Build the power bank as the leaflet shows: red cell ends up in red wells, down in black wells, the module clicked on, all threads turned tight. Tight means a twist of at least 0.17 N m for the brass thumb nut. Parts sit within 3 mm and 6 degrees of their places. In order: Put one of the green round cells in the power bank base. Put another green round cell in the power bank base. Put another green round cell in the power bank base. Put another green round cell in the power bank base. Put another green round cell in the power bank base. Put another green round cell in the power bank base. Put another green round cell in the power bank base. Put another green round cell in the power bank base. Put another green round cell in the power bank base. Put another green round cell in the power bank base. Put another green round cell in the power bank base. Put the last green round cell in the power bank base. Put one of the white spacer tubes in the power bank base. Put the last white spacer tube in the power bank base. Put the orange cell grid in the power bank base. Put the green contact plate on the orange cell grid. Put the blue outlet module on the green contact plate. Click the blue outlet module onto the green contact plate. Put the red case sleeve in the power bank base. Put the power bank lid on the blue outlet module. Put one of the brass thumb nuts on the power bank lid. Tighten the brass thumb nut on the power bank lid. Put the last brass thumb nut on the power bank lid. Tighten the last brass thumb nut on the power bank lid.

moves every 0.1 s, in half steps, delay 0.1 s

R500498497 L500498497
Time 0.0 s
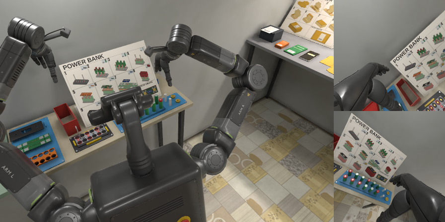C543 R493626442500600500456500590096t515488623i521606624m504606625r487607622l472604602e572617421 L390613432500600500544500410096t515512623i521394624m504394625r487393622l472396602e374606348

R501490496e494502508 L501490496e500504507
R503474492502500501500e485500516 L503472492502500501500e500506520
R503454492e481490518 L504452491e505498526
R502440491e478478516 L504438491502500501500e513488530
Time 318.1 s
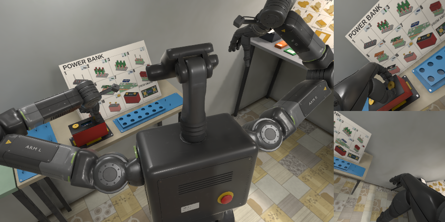C543 R565604442500600500473500596096t515488623i521606624m504606625r487607622l472604602e632606409 L420663422499600499535500406017t516471624i523439625m507439625r490457556l478458551e380613335

L501498498500598500500
L503498500500594500500
L501498498500594500500
L500498500501596498500e496516519
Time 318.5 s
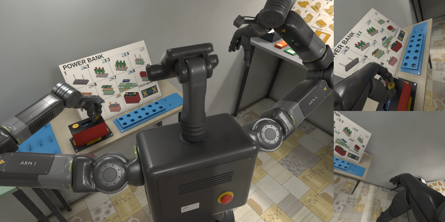C543 R565604442500600500473500596096t515488623i521606624m504606625r487607622l472604602e632606409 L421663422499600499470499405017t515471624i524439625m507439625r490457556l478458551e379617329

Re500500500 L500498500500600500500e497518540
L501498498500604500500
L501498498500612500500
L501498498500618500500
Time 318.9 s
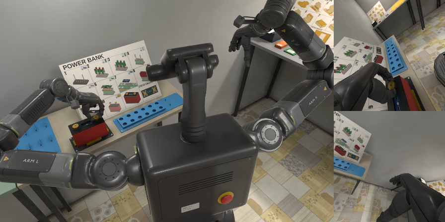C543 R565604442500600500473500596096t515488623i521606624m504606625r487607622l472604602e632606409 L420663422499600500416499445017t516471624i524439625m507439625r490457556l478458551e379619340

L501498498500622500500
L501498498500622500500
L501498498500620500500e532486604
L503498500500604500500t500490498i499504499m499506498
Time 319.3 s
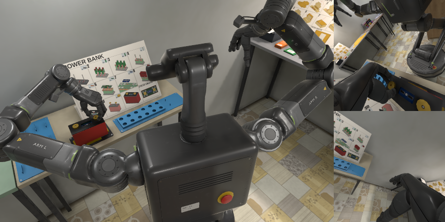C543 R565604442500600500473500596096t515488623i521606624m504606625r487607622l472604602e632606409 L420663422500600500403500524017t516471624i524439625m507439625r490457556l478458551e383617360

L501498498499564502500t500498500i500501500m500501500
L501498498t499501500i500499500m500499500
Li500499500m500497500
L500500497502482501500t499501500i500498500m500497500e495492486
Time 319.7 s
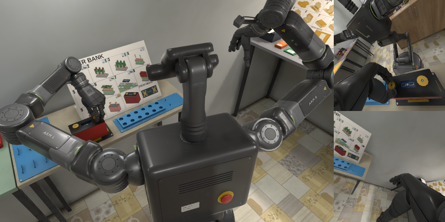C543 R565605442500600500473500596096t515488623i521606624m504606625r487607622l472604602e632606409 L421662422500600500419500559020t517473625i524438626m507438625r490457556l478458551e386617366

L500500497502440501500t499502500i500497500m500497500
L498498499500400500500t500503500i500497500m500497500
L500498497500382500500
L500498497501378498500t500500499i500497500m500497500r500501502l501502502e472510394
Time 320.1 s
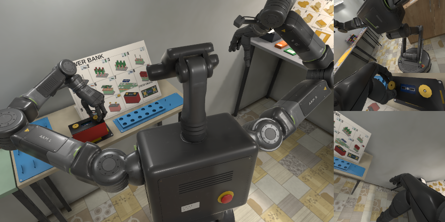C543 R565605442500600500473500596096t515488623i521606624m504606625r487607622l472604602e632606409 L421663422499600500402499517026t516475625i524435626m507435625r490457556l478458551e382618353

L500498497503378500500r500502506l500502505
L498496499503382500500t499499500r500502504l500501504
L501496498503390500500r500503504l500501503
L501496498501396498500r500501505l500500502
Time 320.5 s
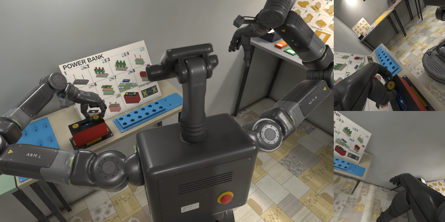C543 R565604442500600500473500596096t515488623i521606624m504606625r487607622l472604602e632606409 L420663422499600500420499440028t515475624i524432626m507432625r490459560l478460555e379620335

L501498498501398498500m500499500
L501498498500402500500l501500502e502498477
L503498500500402500500r500500502
L502496501502404501500r500500501l500500502
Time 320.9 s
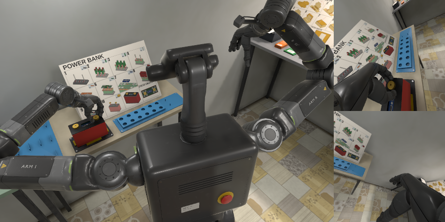C543 R565604442500600500473500596096t515488623i521606624m504606625r487607622l472604602e632606409 L420663422500600499476499403028t515475624i524432626m507432625r490460565l479461557e379621330

L500498500502402501500l500500502
L500498500500396500500e508458569
L499498502500390500500
L499498502500382500500e526440612
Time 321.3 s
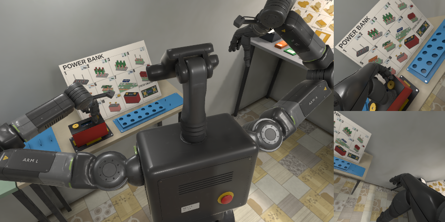C543 R565604442500600500473500596096t515488623i521606624m504606625r487607622l472604602e632606409 L421663422500600499543500410028t515475624i524432626m507431625r490460566l479461559e380614341

L500498500502380501500
L501498498500378500500e549440617
L503498500499382502500e561430606
L500498500499414502500e554434571
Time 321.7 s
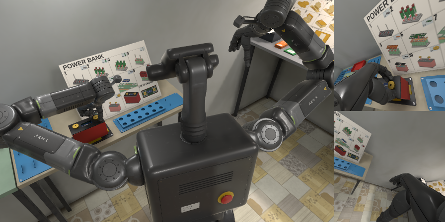C543 R565605442500600500473500596096t515488623i521606624m504606625r487607622l472604602e632606409 L421663422501600501595500469028t515475624i524432626m507431625r490460566l479461560e389602363

L500496497499460502500
L498498496
hold
hold
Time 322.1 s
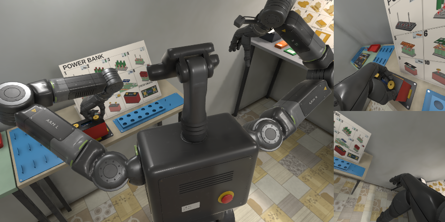C543 R566605442500600500473500596096t515488623i521606624m504606625r487607622l472604602e632606409 L421662422499600500600501497028t515475624i524432626m507431625r490460566l479461560e392598367

hold
hold
L501500498
L500504497
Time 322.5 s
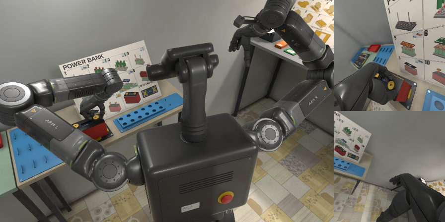C543 R566605442500600500473500596096t515488623i521606624m504606625r487607622l472604602e632606409 L421663422499600500600501496028t515475624i524432626m507431625r490460566l479461560e392598367

L498508499
L498508499
L500498497
Lt501500500
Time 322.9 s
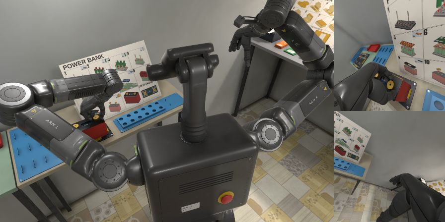C543 R566604442500600500473500596096t515488623i521606624m504606625r487607622l472604602e632606409 L421663422500600500600500496028t514475624i524432626m507431625r490460566l479461560e392598367

hold
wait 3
L498498499t500498500i499502500m500501500
L497498500t500495500i499506500m500504500
Lt500495500
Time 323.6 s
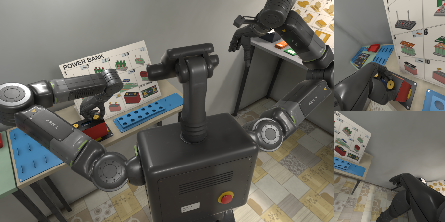C543 R566605442500600500473500596096t515488623i521606624m504606625r487607622l472604602e632606409 L420663422499600500600501496027t515474624i524433626m507432625r490460566l479461560e392598367

L498498499500506500500t500495500i500504500m500504500
L500498497500546500500t500493498i500504499m499502499
L500500497500588500500t502478492i499511496m499509496r500499498l500500498
L498500496500614500500t504466485i497517493m499515493r500500497l501500497e449536394
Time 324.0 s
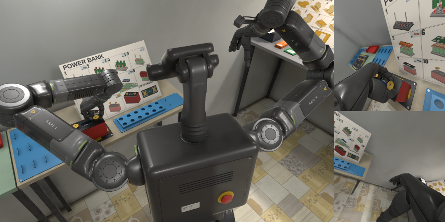C543 R566605442500600500473500596096t515488623i521606624m504606625r487607622l472604602e632606409 L421663422500600500597500477018t516470624i524438625m506436625r490460566l479461559e388601361

L497498498500618500500t502470487i498514494m500513494
L497498498500618500500t501471488i498514495m500513495r500500497l501499497
L498498499500614500500t499474489m500512495r500500497
L497498500501608498500t498476491i498512496m499510496l500500498
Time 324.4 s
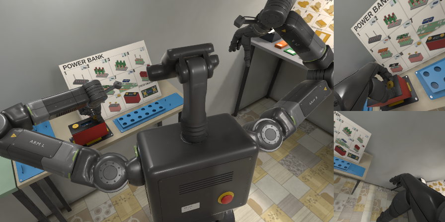C543 R566604442500600500473500596096t515488623i521606624m504606625r487607622l472604602e632606409 L421664422500600499552499415015t518468624i524440625m506437624r490460562l479460556e380612339

L497498500501602498500t498480493i498510497m499508497r500500497l500500498e491544428
L497498500501598498500t497483494i498508497m500506498l500500498
L499498502501596498500t497486495i498507498m501505498r500499497l500499498
L499498502501594498500t496489497i498505499m501504499l500499498
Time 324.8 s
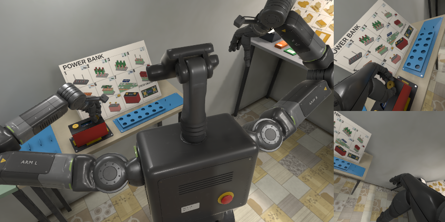C543 R565604442500600500473500596096t515488623i521606624m504606625r487607622l472604602e632606409 L420663422499600499486499401015t517468624i524439625m506437624r490460559l479460553e379618329

L499498502501596498500
L499498502501598498500t497487496i499506498m500505498r499499498e497508538
Re499504504 L499498502500604500500t497488496i499506498l500499499e498512559
L499498502498612499500t497490497i499505498m499504498
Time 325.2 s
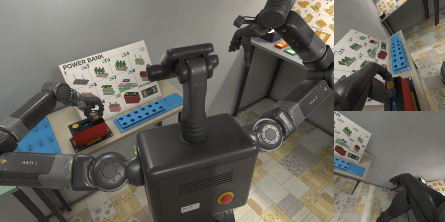C543 R566605442500600500473500596096t515488623i521606624m504606625r487607622l472604602e632607410 L420663422499600500428499431016t516469624i524439625m507436625r490459557l479459552e379620336

L499498502498618499500m499505498r500498499
L500498503498622499500t498488496i499506498m500506498e518486606
L502498501498622499500t498485495i499508497m500507497
L502498501498624499500t498484494m500508497e534478608
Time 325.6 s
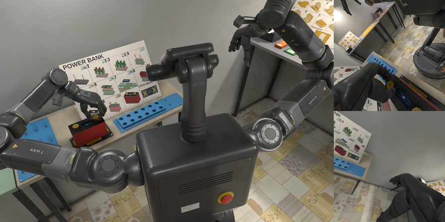C543 R565605442500600500473500596096t515488623i521606624m504606625r487607622l472604602e631607410 L420663422499600501400499503016t516469624i524439625m506436625r490457556l478458551e382618355

L503498502498604499500t499490497i499505498m500505498
L504496501498564499500t500499500i499500500m500501500
Lt500501500i500499500m500499500
Lt499502500i500498500m500498500
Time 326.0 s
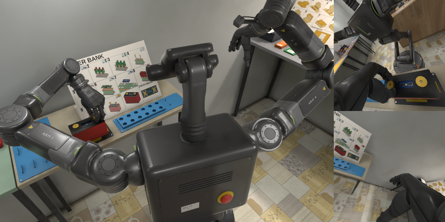C543 R565605442500600500473500596096t515488623i521606624m504606625r487607622l472604602e631607410 L420663422500600500419500558018t517470624i524438625m506436625r490457556l478458551e386617366

L503498500499482502500t498502500i500498500m500497500
L501498498499440502500t499502500i500497500m500497500e482502454
L500498497500402500500t499502500i500497500
L498498496501382498500m499500500
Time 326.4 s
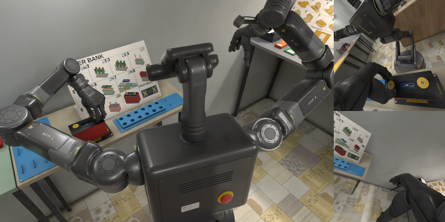C543 R566605442500600500473500596096t515488623i521606624m504606625r487607622l472604602e632607410 L420663423499600500407499537024t516473624i524435625m506433625r490457556l478458551e383617358

L500498497501378498500m500501500e473510392
L500498497500376500500t500501500
L501498498502380501500
L501498498503388500500i500498500m500499500r500501502l500501501
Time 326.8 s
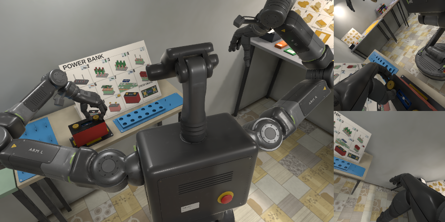C543 R565604442500600500473500596096t515488623i521606624m504606625r487607622l472604602e632606409 L420663422499600499410499456025t515474624i524434625m506433624r490457556l478458551e379619339

L501498498503396500500
L500498500501400498500l500501501
L500498500501402498500r500500502l500500501
Re500502500 L500498500501400498500l500500502e501490498
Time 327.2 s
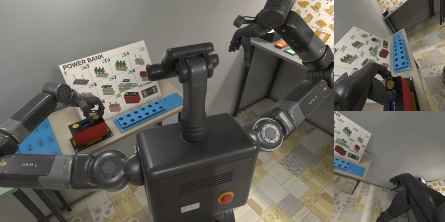C543 R565604442500600500473500596096t515488623i521606624m504606625r487607622l472604602e632606409 L420663422499600500460499408027t515474624i524432625m506433625r490458558l478459552e379622329

L503498500500402500500
L502498501500402500500r500501502
L500498500500396500500l501500501
L500498500502388501500r500501502l501500502e515450594
